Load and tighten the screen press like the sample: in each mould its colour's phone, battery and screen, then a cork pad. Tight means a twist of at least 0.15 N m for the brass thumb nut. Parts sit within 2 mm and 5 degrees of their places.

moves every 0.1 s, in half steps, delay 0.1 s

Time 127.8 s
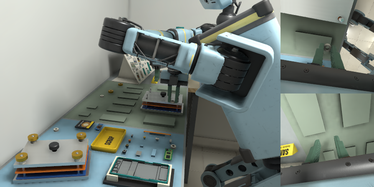C521 R528600575500600500480500402035e601532596 L540592485500600500597500474018e485521435

L532476557e530484556
L518486533
L508494515
L503498505
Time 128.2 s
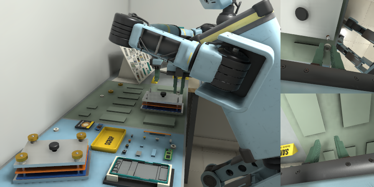C521 R528600575500600500479500402035e601532596 L545588494500600500597500474018e489518443

hold
hold
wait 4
L502510507
L502518513
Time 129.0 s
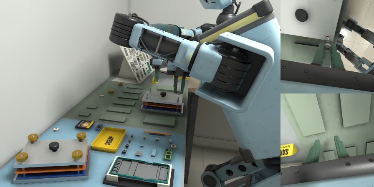C521 R528600575500600500479500402035e601532596 L545588494500600500597500474018e490519444

L503520509
L501516504
L500516500
L500516500
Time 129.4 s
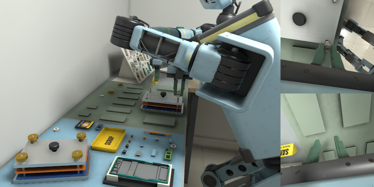C521 R528600575500600500479500402035e601532596 L546592496500600500597500474018e490521446

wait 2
L500500500
hold
L500502500
L500516500
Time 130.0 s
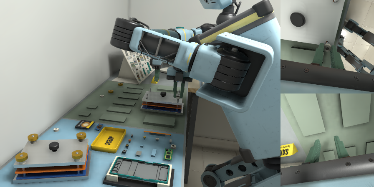C521 R528600575500600500479500402035e601532596 L546594496500600500597500474018e490522446

L500528500
L500526500
L500518500
hold
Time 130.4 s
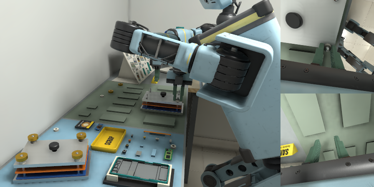C521 R528600575500600500479500402035e601532596 L546599496500600500597500474018e490525447

hold
hold
L500502500500500500510
L500502500500500500509
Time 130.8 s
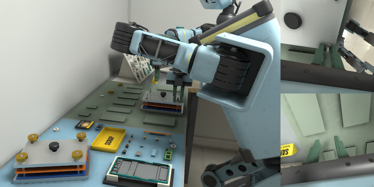C521 R528600575500600500480500402035e601532596 L546599496500600500597500474018e490525447

hold
hold
hold
hold
L497468497
